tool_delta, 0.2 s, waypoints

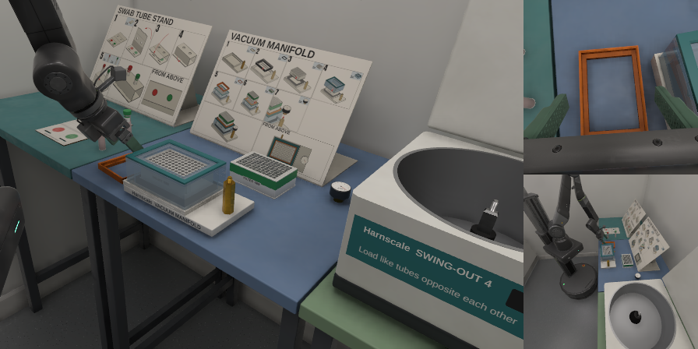R -263 404 842, 37 82 43, 76 0 -65, 104. Base. Camera 1281, 4 47 88, 100 -9 0

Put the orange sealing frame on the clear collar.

R502500516 B500500500
